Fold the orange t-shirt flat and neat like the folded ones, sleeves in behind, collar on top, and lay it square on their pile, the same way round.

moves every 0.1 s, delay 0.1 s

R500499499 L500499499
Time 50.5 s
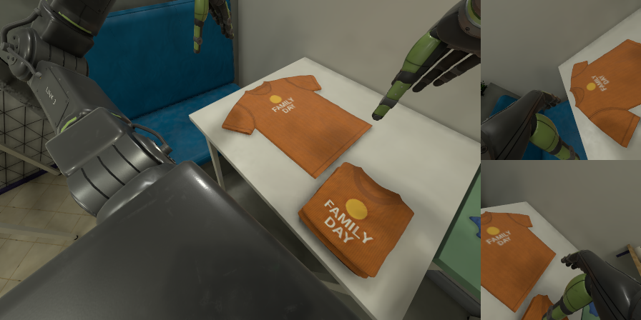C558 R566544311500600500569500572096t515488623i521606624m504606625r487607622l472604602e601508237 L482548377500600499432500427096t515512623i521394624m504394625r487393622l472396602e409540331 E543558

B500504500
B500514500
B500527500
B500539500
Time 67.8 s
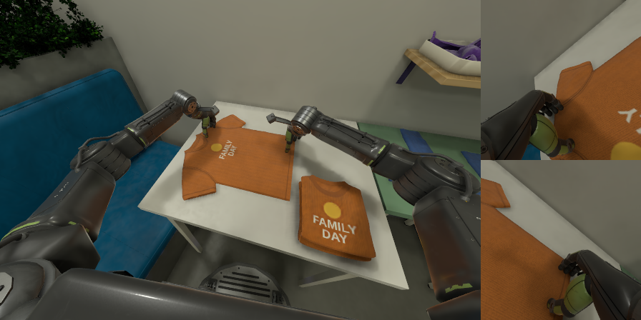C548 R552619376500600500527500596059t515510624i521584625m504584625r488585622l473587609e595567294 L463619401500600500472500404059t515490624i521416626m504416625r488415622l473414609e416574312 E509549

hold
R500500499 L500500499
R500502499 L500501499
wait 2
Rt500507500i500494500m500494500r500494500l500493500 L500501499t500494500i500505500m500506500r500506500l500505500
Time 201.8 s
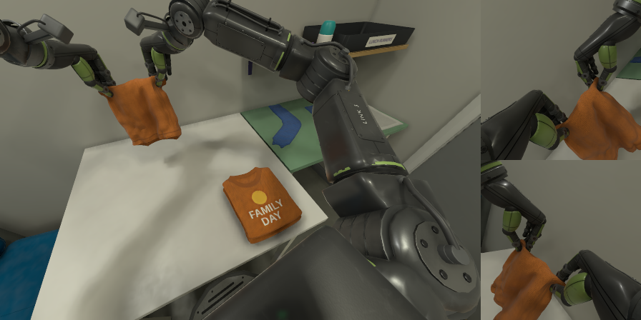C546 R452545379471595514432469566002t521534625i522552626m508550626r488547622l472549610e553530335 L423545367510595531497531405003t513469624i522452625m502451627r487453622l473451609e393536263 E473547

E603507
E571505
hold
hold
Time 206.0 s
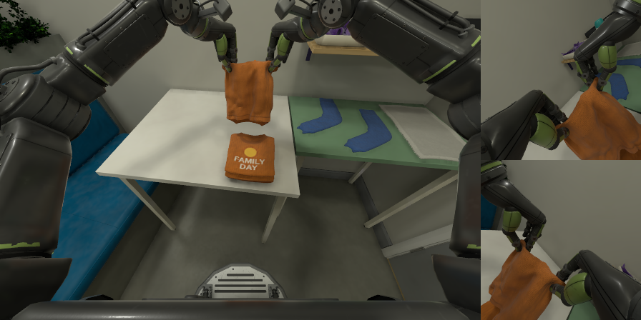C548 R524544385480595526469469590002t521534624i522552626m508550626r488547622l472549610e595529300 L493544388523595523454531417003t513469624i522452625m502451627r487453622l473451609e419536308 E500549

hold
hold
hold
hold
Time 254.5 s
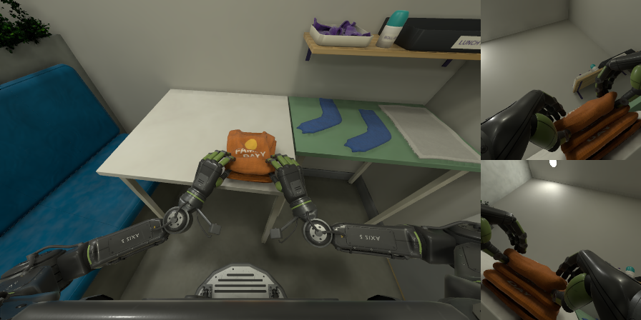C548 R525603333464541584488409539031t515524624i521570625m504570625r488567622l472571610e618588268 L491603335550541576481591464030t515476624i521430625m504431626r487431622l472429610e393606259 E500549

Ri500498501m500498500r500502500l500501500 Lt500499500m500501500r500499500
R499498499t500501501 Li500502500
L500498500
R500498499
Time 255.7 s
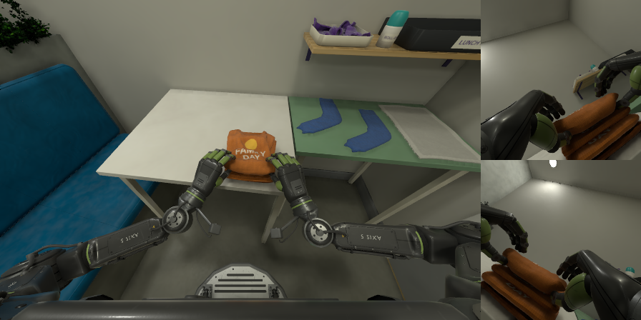C548 R525602332464541584488409539032t515523625i521570625m504570625r488571622l472573609e618587268 L492602335550541576481591464032t515477624i521430625m504430625r487430622l473428609e392605260 E500549

R500500495 L499500495
R500500494 L498500494
R500499493 L497500494
R501499493 L497500494
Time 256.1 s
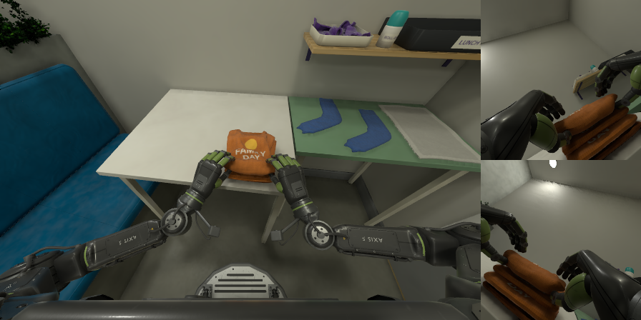C548 R525602331464541584488409539032t515523625i521570625m504570625r488571622l472573609e618587268 L491602333550541576481591464032t515477624i521430625m504430625r487430622l473428609e392605258 E500549

R502500493 L497499494
R503500493501500500500 L496499494501500500500
R503499493 L495499493
R505499492501500501500 L493499493501500499500
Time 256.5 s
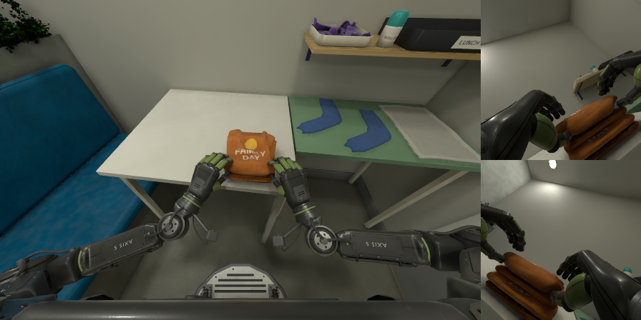C548 R526602328464540584488408539032t515523625i521570625m504570625r488571622l472573609e619587266 L490602331550540577481591464032t515477624i521430625m504430625r487430622l473428609e390604256 E500549

R507499491502500501500 L491499493502500499500
R508498492502500500500 L491498494502500499500
R508496495502500500500 L491496496
R508492499e506489498 L491492501
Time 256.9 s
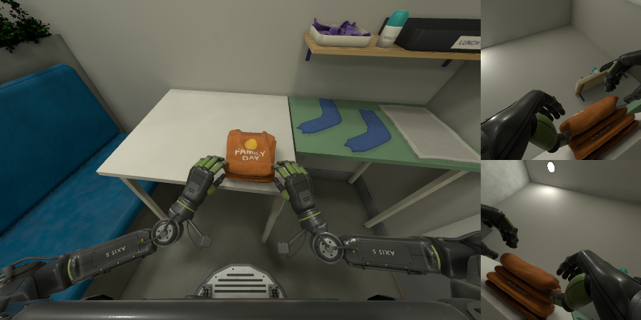C548 R528602325464538585489408537032t515523625i521570625m504570625r488571622l472573609e621586263 L487602328550538577482592466031t515477624i521430625m504430625r487430622l473428609e387603253 E500549

R508487503499500500500 L492487505
R507483506498500500500 L494483507499500501500
R506481508497500499500 L496481509497500501500
R504480512496500498500 L498481512496500502500
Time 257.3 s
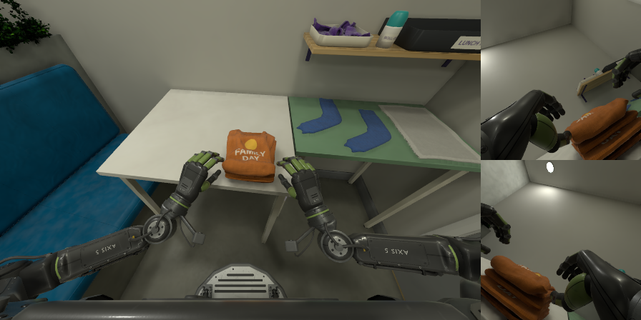C548 R532597325464538585489408537032t515523625i521570625m504570625r488571622l472573609e624580261 L483596330550539577482592466031t515477624i521430625m504430625r487430622l473428609e384599253 E500549

R502482515494500498500 L501483515494500503500
R500484519491500498500 L504485519491500505500
R499484522488500497500 L505486522489500506500
R499486523487500496500 L506488522488500507500
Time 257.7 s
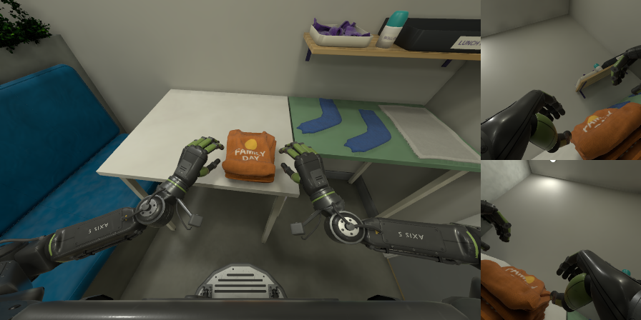C548 R533590331465546582487411544032t515523625i521570625m504570625r488571622l472573609e626574263 L483590335549546574479589459031t515477624i521430625m504430625r487430622l473428609e383593262 E500549

R499488521486500496500 L506489520487500507500e502470535
R498490518486500496500 L505491517487500506500e503470531
R498490516487500496500 L504492516488500506500
R498492515488500497500 L505492514488500506500
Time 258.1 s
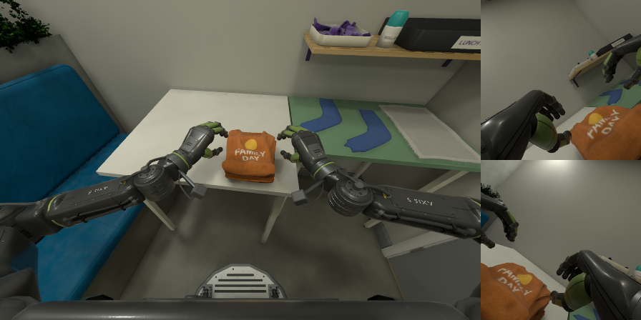C548 R533585341469565569481424563032t515523625i521570625m504570625r488571622l472573609e625567269 L485585345543565563470576442031t515477624i521430625m504430625r487430622l473428609e384581277 E500549

R498493514488500497500 L505493513489501506500
R498494512488500497500e494481515 L505494512489501506500
R497494511488500497500 L504495511489500506500
R497495510489500497500 L504496509490500505500
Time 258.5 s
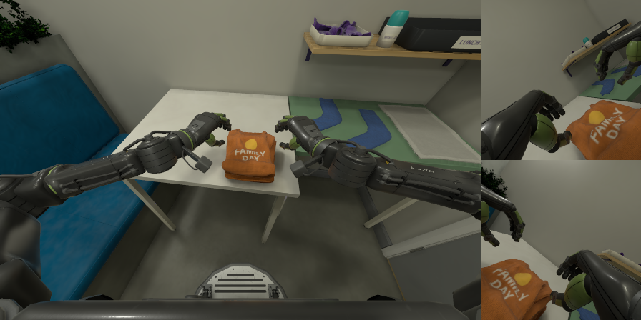C548 R532583347473578556478438576032t515523625i521570625m504570625r488571622l472573609e623560275 L487583351536579550463562430031t515477624i521430625m504430625r487430622l473428609e387570286 E500549

R498497507491500497500 L503496507492500504500
R499498503495500498500 L502497503495500503500
hold
hold
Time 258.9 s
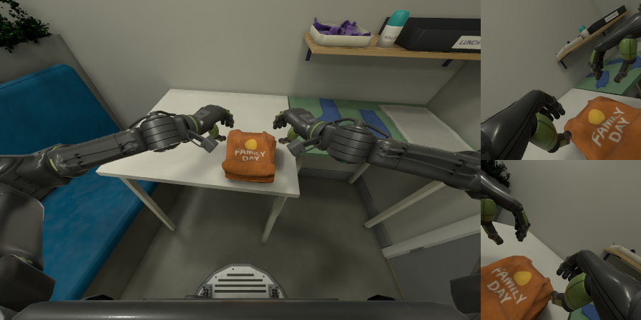C548 R532582350476586545476450583032t515523625i521570625m504570625r488571622l472573609e621555280 L488582354531586540460550423031t515477624i521430625m504430625r487430622l473428609e391564292 E500549

hold
R499499499t506503500i500506501m500501501
Rt531518496i501520501m500514504r499506501l500501500
Rt549537483i503547492m500536503r499519502l496512499
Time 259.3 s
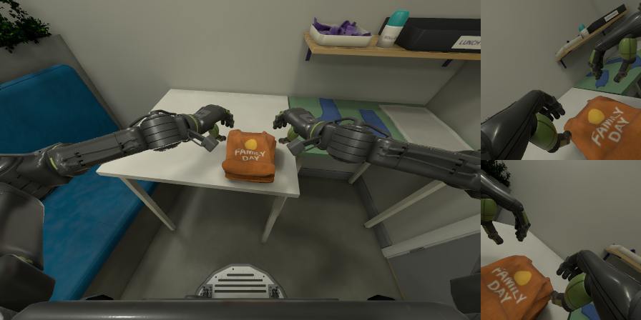C548 R532582350476586545476450583032t516524625i521571625m504570625r488571622l472573609e621555280 L488582354531586540459550423031t515477624i521430625m504430625r487430622l473428609e391564292 E500549

Rt546554467i505563474m500566488r497550494l493525494
Rt518561456i505551472m501566475r496562480l490541482
Rt490549463i503527480m501540480r496550475l491538477
Rt486527480i501509491l496521485
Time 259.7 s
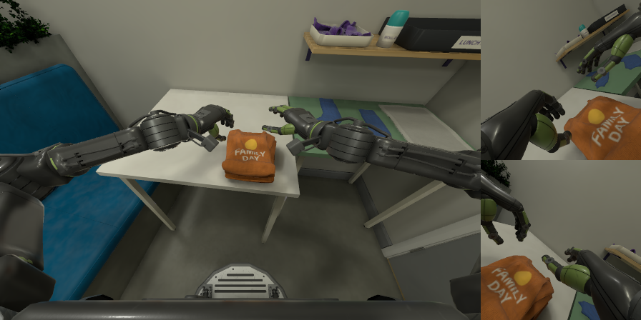C548 R531582350476586545476450583043t572576595i525634606m504633618r485618618l465598604e621555280 L488582354531586540460550423031t515477624i521430625m504430625r487430622l473428609e391564292 E500549

Rt490509494m500507493r499510491l499508493
Rt496502499i500501498m500506494l499504496
R499501500500501500500t497501500r500502498l499503497 L498499499500501500500
R497505500500502500500t498501499 L495500500501503499500
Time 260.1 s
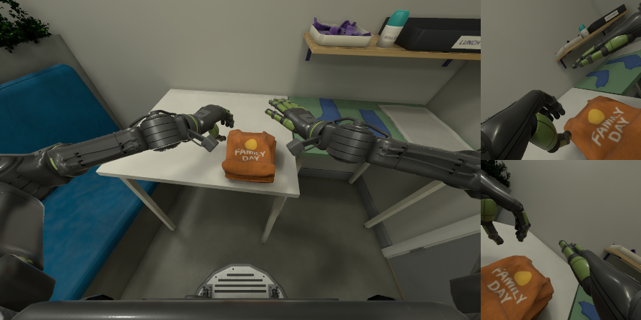C548 R531582350476586545476450583030t558603575i526643598m504652604r482645598l461621587e621555280 L488582354531586540460550423031t515477624i521430625m504430625r487430622l473428609e391564292 E500549

R495508501500503499500t499501500 L492500502501505499500
R494509502501503499500t500501500 L490500502501506499500
R494511502501504499500 L490500502501507499500
R493513502501505499500t501500500 L489501502501507499500
